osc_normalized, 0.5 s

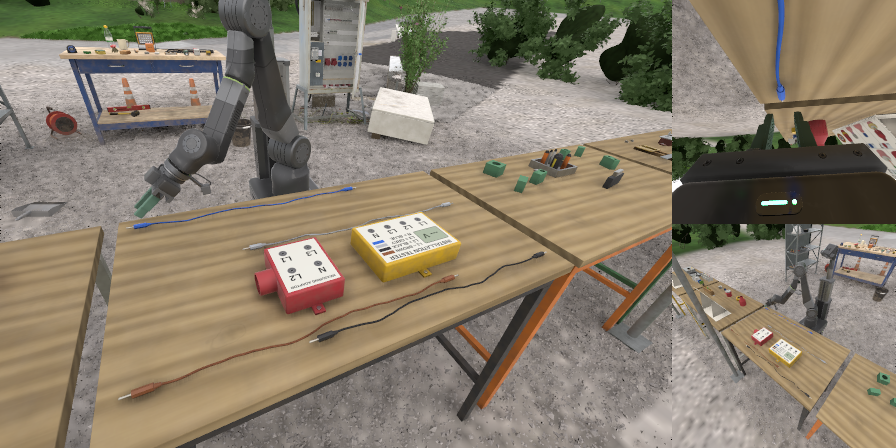R 283 -486 57, 2 -75 -66, 100 3 0, 28. Base. Camera 1109 -349 506, -73 39 -56, 43 90 6

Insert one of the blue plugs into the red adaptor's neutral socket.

[-0.012, -0.021, -0.233, 0.000, 0.000, 0.000, 0.48, 0.000, 0.000, 0.000]
